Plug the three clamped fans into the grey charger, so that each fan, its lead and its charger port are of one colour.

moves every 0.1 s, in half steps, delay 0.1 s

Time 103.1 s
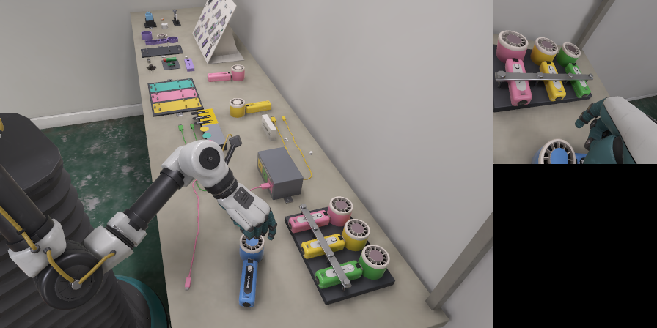C541 R507654371504600507589499455043t515506623i515585621m506543574r490540566l478539560e426630325

R445488474487470504500t500509486i501491491
R438496470486468502500t500509492i501490498
R438498470486468502500t501509497i502488500
R438498470485468504500t502511499i501495500
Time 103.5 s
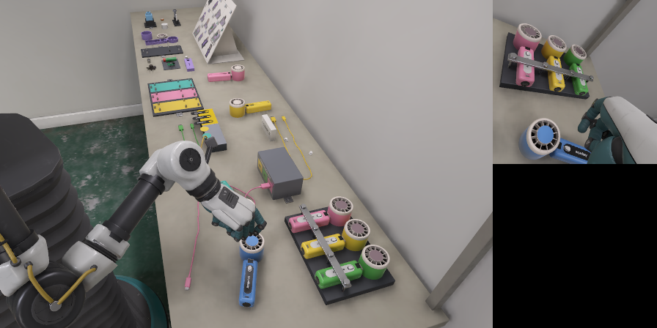C541 R496652364502600497597498476023t516519607i517571608m506543574r490540566l478539560e420626311

R438498470485468504500t501506500
R438498470484468502500t499498499i500498499m500500499r500500499l500500499
R439500473486470502500t499497500i500497500m500501500r500499500l501500500
R441506475486468502500t500501500
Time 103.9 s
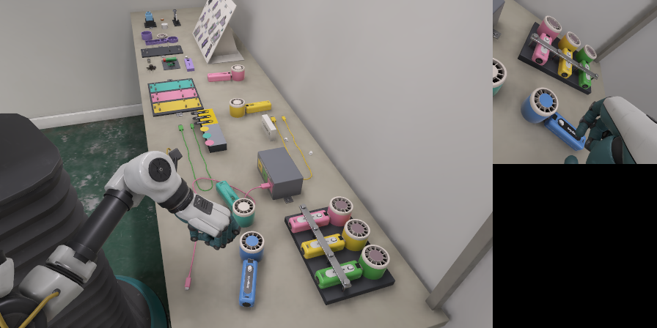C541 R482652356502599486600498501016t517524606i517566607m507543574r490540566l479539559e414618295

R447514478486468502500r500500501
R456530481484470500500t501504500
R466540487486472500500t500502499i500498499r500501500
R475538494490478499500t500502500i500500499
